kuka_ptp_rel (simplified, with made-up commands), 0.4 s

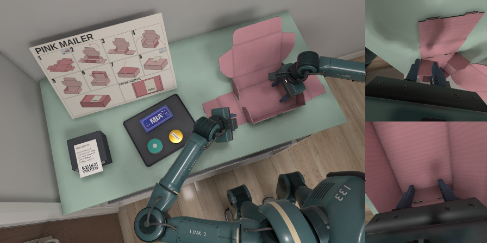R joints 83 21 -92 82 -93 81 -34, 498 -46 15, -1 9 -100, 100 9 0, 60. L joints 50 68 -58 120 -86 56 -61, 416 175 58, 20 -61 -76, 94 -10 33, 31. Torso joints 372. Base. Camera 188 422 958, 29 -7 -95, -25 -97 0

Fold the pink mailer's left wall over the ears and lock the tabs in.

R: PTP_REL {A1 0.01, A2 0.01, A3 0.00, A4 0.06, A5 -0.02, A6 0.00, A7 0.05}
R: GRIP(60.3)
L: PTP_REL {A1 8.34, A2 -3.94, A3 -2.64, A4 -2.73, A5 -10.46, A6 18.05, A7 -25.29}
L: GRIP(0.0)
